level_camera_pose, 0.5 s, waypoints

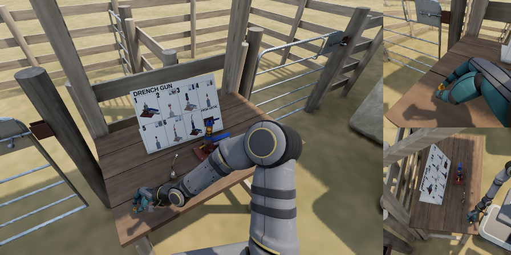R -196 663 295, -53 77 -36, -56 0 83, 2, tips 13 28 105, 13 50 105, 5 37 59. Base. Camera 710, 0 68 73, 100 0 0
R451666324447577464444500583002t500500500i500500500m500500500 B500500500

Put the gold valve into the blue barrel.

R469645347442577472456500590000t500504499i501496499m500500499
